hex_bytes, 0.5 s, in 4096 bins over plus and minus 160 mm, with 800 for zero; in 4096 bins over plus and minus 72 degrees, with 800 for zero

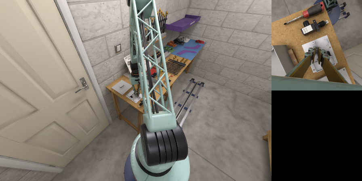R 15 801 684, 5 98 -17, -94 -1 -34, 10. Base. Head -51 47. Camera 1652, 0 73 68, 100 0 0

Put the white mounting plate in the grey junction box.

8187FF757800800800FF8800800800800800
